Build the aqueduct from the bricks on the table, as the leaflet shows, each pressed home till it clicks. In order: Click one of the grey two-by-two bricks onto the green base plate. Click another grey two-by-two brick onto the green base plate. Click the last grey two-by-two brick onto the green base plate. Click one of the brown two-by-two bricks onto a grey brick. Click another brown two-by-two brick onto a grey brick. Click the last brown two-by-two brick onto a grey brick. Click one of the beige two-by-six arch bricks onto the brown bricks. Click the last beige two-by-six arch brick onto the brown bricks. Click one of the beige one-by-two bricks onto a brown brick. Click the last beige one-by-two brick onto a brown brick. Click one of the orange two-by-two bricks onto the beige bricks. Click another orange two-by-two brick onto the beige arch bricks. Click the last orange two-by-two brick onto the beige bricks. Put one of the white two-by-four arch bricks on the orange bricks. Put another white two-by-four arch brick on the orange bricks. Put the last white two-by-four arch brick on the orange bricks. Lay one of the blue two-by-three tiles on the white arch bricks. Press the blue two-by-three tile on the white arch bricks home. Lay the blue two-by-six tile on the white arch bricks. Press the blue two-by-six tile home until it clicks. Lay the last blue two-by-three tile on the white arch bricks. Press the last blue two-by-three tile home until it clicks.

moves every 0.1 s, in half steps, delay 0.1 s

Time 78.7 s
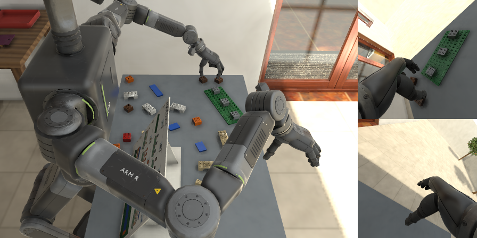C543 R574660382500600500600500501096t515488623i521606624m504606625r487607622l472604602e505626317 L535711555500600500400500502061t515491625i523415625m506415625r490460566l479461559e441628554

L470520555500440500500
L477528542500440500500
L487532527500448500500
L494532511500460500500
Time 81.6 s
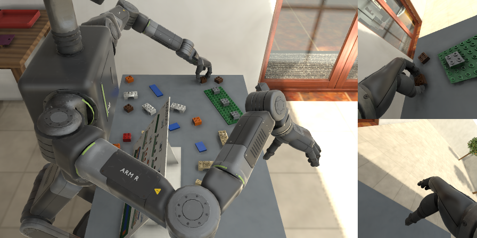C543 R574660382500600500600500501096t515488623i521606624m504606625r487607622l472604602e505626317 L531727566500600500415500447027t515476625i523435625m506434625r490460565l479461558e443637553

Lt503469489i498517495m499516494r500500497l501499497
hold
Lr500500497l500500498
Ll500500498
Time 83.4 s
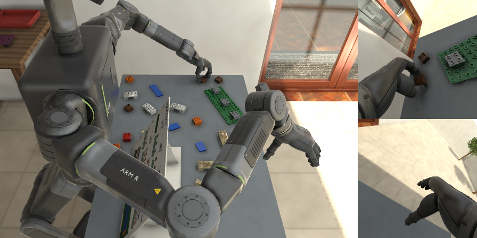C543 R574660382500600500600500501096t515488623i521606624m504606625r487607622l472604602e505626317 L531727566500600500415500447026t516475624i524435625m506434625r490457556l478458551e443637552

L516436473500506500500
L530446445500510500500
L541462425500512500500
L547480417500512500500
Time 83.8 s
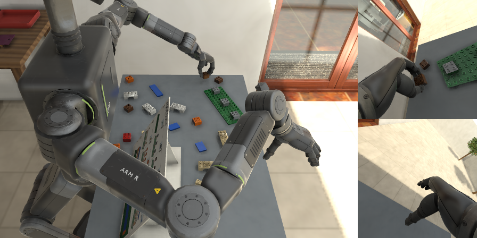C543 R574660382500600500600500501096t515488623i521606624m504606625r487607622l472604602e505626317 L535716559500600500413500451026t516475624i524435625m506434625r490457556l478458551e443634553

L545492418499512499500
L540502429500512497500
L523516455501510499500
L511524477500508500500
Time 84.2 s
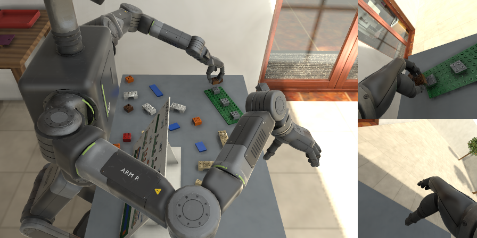C543 R574660382500600500600500501096t515488623i521606624m504606625r487607622l472604602e505626317 L544715545501600500409501458026t516475624i524435625m506434625r490457556l478458551e448641551

L501516493
hold
hold
hold
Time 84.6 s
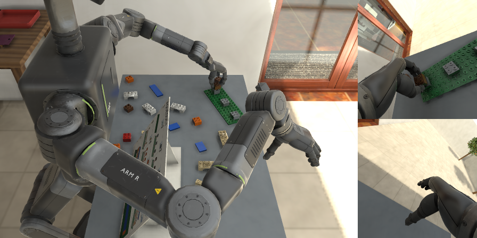C543 R574660382500600500600500501096t515488623i521606624m504606625r487607622l472604602e505626317 L545719542501600500408501461026t516475624i524435625m506434625r490457556l478458551e449644550

hold
L499498499
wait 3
L496498499
L494500497
L496500496
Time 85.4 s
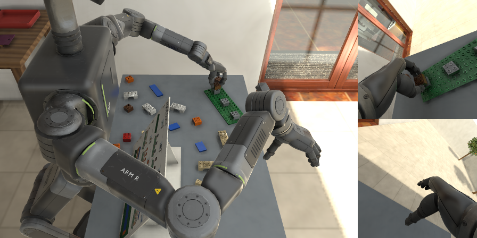C543 R574660382500600500600500501096t515488623i521606624m504606625r487607622l472604602e505626317 L545719542501600500408501461026t516475624i524435625m506434625r490457556l478458551e449644550

L497500497
L499500499
L499502499
L497506497
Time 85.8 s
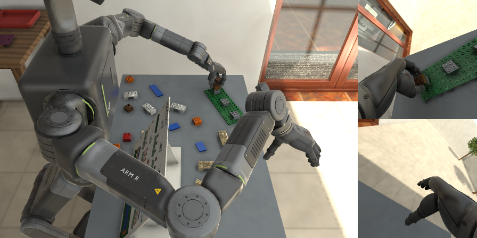C543 R574660382500600500600500501096t515488623i521606624m504606625r487607622l472604602e505626317 L545720542501600500408501461026t516475624i524435625m506434625r490457556l478458551e449644550

L497510497
L499512499
L499516499
hold
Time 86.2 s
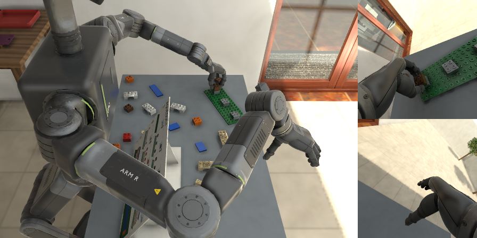C543 R574660382500600500600500501096t515488623i521606624m504606625r487607622l472604602e505626317 L545721542501600500408501461026t515475624i524435625m506435625r490457556l478458551e449645549

hold
hold
L497502497t501483496i499508498m500507497
L497496497t500499500i500500501m500501500
Lt500501500i500499500m500499500
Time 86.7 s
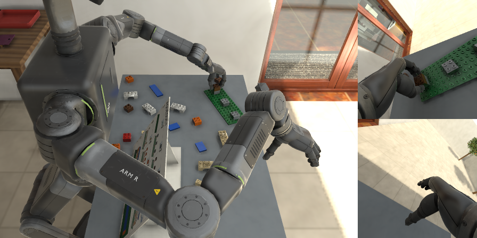C543 R574660382500600500600500501096t515488623i521606624m504606625r487607622l472604602e505626317 L545721542501600500408501461027t515476625i524434626m506434625r490457556l478458551e449645549

Lt500501500i500499500m500499500
Lt500501499i500498499m500498499
R497498497 Lt500502500i500498500m500498500
L499496499t500507500i500491500m500492500r500502504l500501503
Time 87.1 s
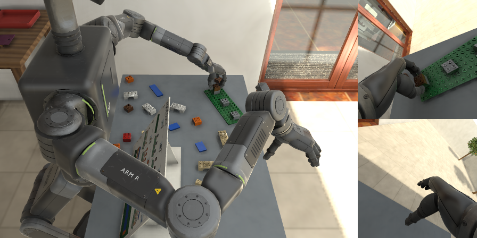C543 R574660382500600500600500501096t515488623i521606624m504606625r487607622l472604602e505626317 L545721542501600500408501461032t515479624i524432626m506432625r490457556l478458551e449645549

Lt500511500i500486500m500487500
Lt500512500i500485500m500485500r500502507l501502506
Lr500500504l500501503
Lr500500504l500500503
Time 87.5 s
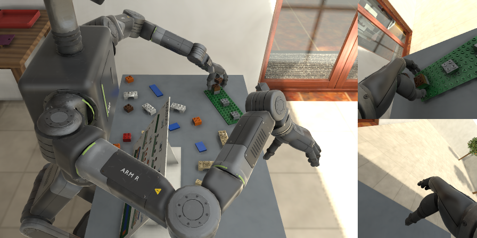C543 R574660382500600500600500501096t515488623i521606624m504606625r487607622l472604602e505626317 L545721542501600500408501461058t515490624i524417626m506417625r490459562l478460556e449645549

L499488499t500501500l500500502
L499466499r500500502
L500450511501496499500r500500502
L506452542500486500500l501500501
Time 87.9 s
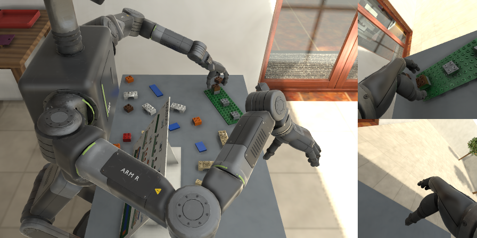C543 R574660382500600500600500501096t515488623i521606624m504606625r487607622l472604602e505626317 L545717542501600500408501460062t515492624i524415626m506415625r490459564l478460558e449644550

L511468571501476501500r500501501
L517486588501474501500
L517506585500474500500l500501501
L511526571500472500500
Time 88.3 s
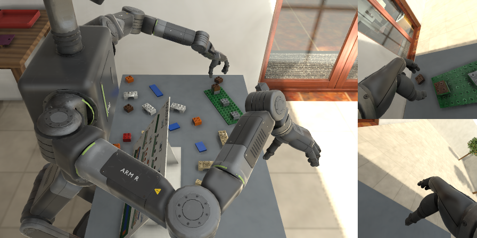C543 R574660382500600500600500501096t515488623i521606624m504606625r487607622l472604602e505626317 L548713560500600500417500444062t515492624i524415626m506415625r490460566l479461559e451643550

L507536547500476500500e524524485
L501538521500482500500
L500528506501488499500
L499516499
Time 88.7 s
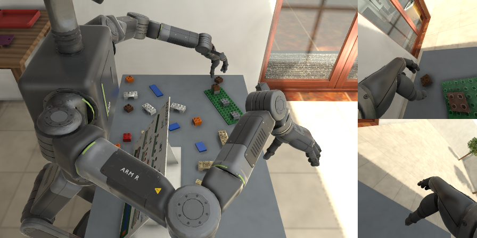C543 R574660382500600500600500501096t515488623i521606624m504606625r487607622l472604602e504626317 L549720566500600500426500433062t515492624i524415626m506415625r490460566l478461560e455647547

hold
hold
L503502497
L509510494500498500500
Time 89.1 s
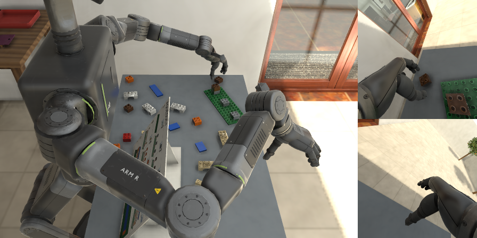C543 R574660382500600500600500501096t515488623i521606624m504606625r487607622l472604602e504626317 L549722566500600500426500433062t515492624i524415626m506415625r490460566l478461560e456648546

L506518494
L501522496
L497520500
L499514499
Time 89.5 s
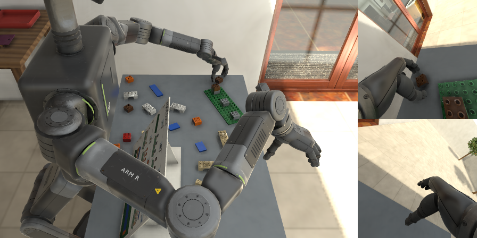C543 R574660382500600500600500501096t515488623i521606624m504606625r487607622l472604602e505626317 L551726566500600500427500432062t515492624i524415626m506415625r490460566l478461560e457651545

L499506499
hold
hold
Lt500497500i499502500m500503500
Lt500492500i499507500m500508500
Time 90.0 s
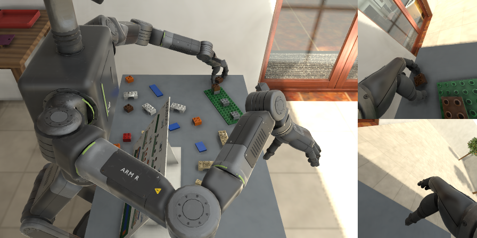C543 R574660382500600500600500501096t515488623i521606624m504606625r487607622l472604602e505626317 L551727566500600500427500432062t515492624i524415626m506415625r490460566l478461560e458652544

Lt500488500i500511500m500512500
Lt500489500i500511500m500512500
Lt500490500i500513500m500512500
Lt500490500i500513500m500512500
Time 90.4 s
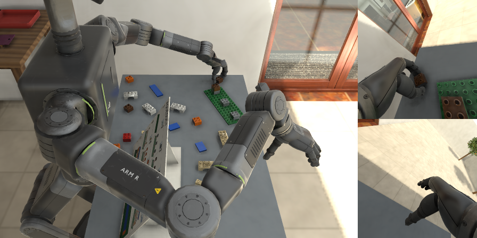C543 R574660382500600500600500501096t515488623i521606624m504606625r487607622l472604602e505626317 L551727566500600500427500432037t515480625i524427626m506428625r490460566l478461560e458652544

Lt500490500i500507499m500505500
Lt500496499i500504499m500502499
Lt501484495i499508497m499507497r500500498l501499498
Lt503473490i498514495m499513494r500500497
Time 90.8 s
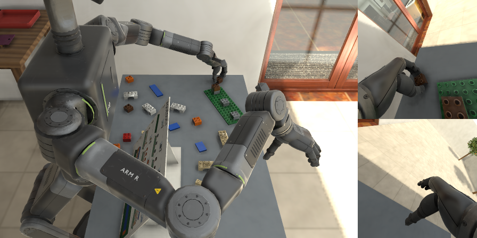C543 R574660382500600500600500501096t515488623i521606624m504606625r487607622l472604602e505626317 L551727566500600500427500432028t515477625i524434626m506433626r490460566l478461560e458652544

Lt504469489i497516495m499514494r500500497l501499497
Lt504469489i497517495m500515494r500500497
Lr500500497l500500498
Li498518494r500500497l500500498
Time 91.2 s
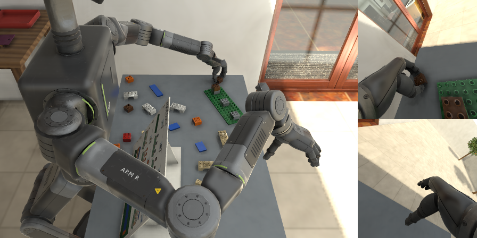C543 R574660382500600500600500501096t515488623i521606624m504606625r487607622l472604602e505626317 L551727566500600500427500432026t515475624i523434626m507434625r490460562l479460556e458652544

Lr500500497l500500498
hold
Lr500499497l500499498
hold
hold
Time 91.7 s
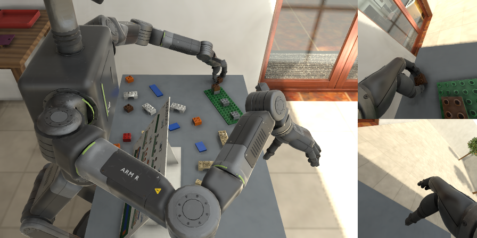C543 R574660382500600500600500501096t515488623i521606624m504606625r487607622l472604602e505626317 L551727566500600500427500432026t515475624i524435626m507434625r490460559l479460553e458652544

Lr500499499l500499498
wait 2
L497498497r499499499
hold
L499498499
hold
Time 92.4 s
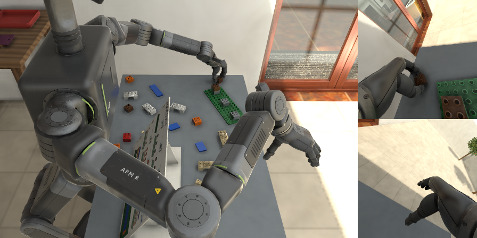C543 R574660382500600500600500501096t515488623i521606624m504606625r487607622l472604602e505626317 L551728566500600500427500432026t515475624i524435626m507434625r490458556l478458551e458652544

hold
L499470499
L497442494500502500500
L500422475500508500500
L503424449500516500500
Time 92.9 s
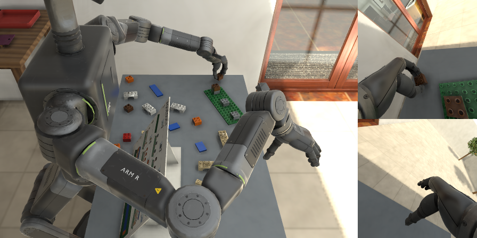C543 R574660382500600500600500501096t515488623i521606624m504606625r487607622l472604602e505626317 L550720565500600500426500433026t515475624i524435626m507434625r490458556l478458551e456649546

L504442422500520500500
L505468402500520500500
L506486393501520501500
L506494390499520501500
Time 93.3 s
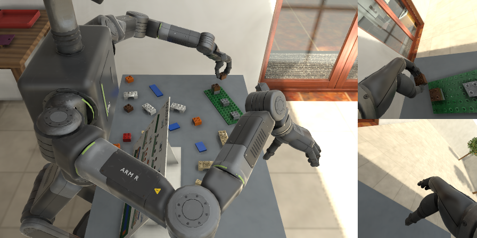C543 R574660382500600500600500501096t515488623i521606624m504606625r487607622l472604602e504626317 L552710548500600500417501444026t515475624i524435626m507434625r490458556l478458551e454645548

L506498390499520501500e520516489
L505504397500520500500
L504516411500518500500
L503528432500516500500
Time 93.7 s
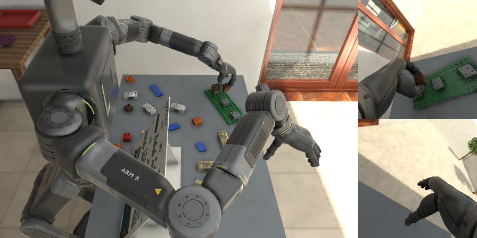C543 R574661382500600500600500501096t515488623i521606624m504606625r487607622l472604602e505626317 L554711526500600501410500456026t515475624i524435626m507434625r490458556l478458551e458649545

L500534463500510500500
L499534487
L499520499
L499506499
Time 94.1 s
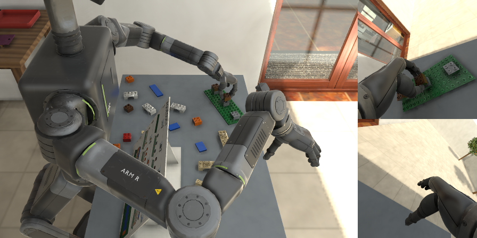C543 R574660382500600500600500501096t515488623i521606624m504606625r487607622l472604602e505626317 L554718520499600501408500462026t515475624i524435626m507434625r490458556l478458551e460654542

hold
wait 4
L494498500
L492500500499500501500
L493500499
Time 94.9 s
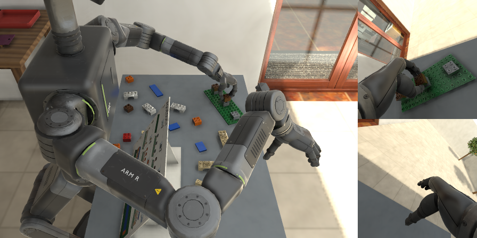C543 R574660382500600500600500501096t515488623i521606624m504606625r487607622l472604602e505626317 L554719520500600500408500462026t515475624i524435626m507434625r490458556l478458551e460655542

hold
L497500497
L499502499t505469489m498515494r500499500
L499506499
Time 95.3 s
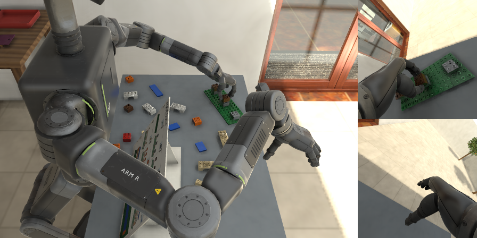C543 R574660382500600500600500501096t515488623i521606624m504606625r487607622l472604602e505626317 L553720520499600500408499462026t515475624i524435626m507434625r490458556l478458551e460655542

L499510499
L497512497
L497516497
L497516497
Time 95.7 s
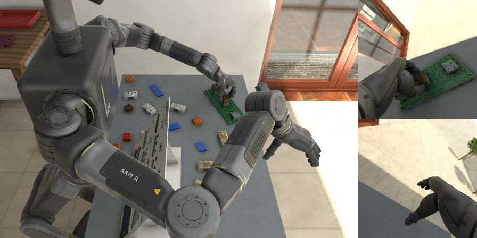C543 R574660382500600500600500501096t515488623i521606624m504606625r487607622l472604602e505626317 L554720520500600500408500462025t515476624i523435625m505435625r490457556l478458551e460655542

hold
hold
hold
L496502499t503476493i499512497m500511496
L496496499t501492498i500504499m500504499
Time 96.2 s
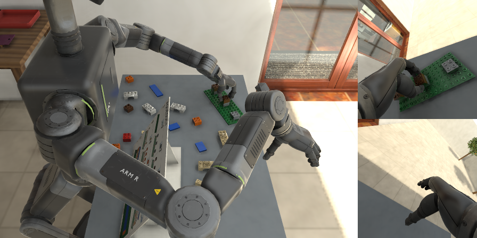C543 R574660382500600500600500501096t515488623i521606624m504606625r487607622l472604602e505626317 L554721520499600500408499462026t515476624i524435626m506435625r490457556l478458551e460656542

L496494499t500501500i499500500m500500499
Lt500501500i499499500m500499500
Lt500501500i500498500m500498500
Lt500501500i500498500m500498500
